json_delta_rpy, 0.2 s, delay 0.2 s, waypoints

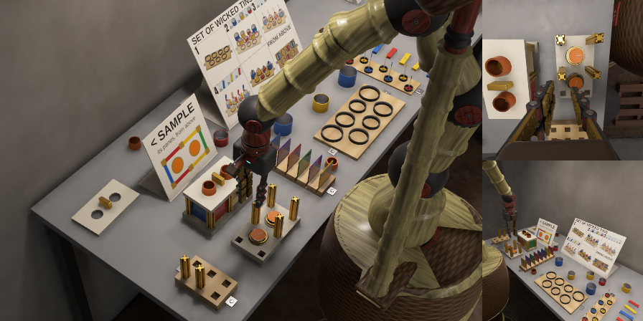R 342 176 145, 0 -1 -100, -100 -9 0, 28. Base. Camera -300 985 1398, 44 -52 -74, -75 -66 2

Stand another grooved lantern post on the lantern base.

{"arm": {"position": {"x": -13.6, "y": 105.2, "z": 8.8}, "rotation": {"roll": -0.5, "pitch": 0.6, "yaw": -0.1}}, "base": {"forward": -0.1, "left": 0.5, "turn_left": 0.0}}
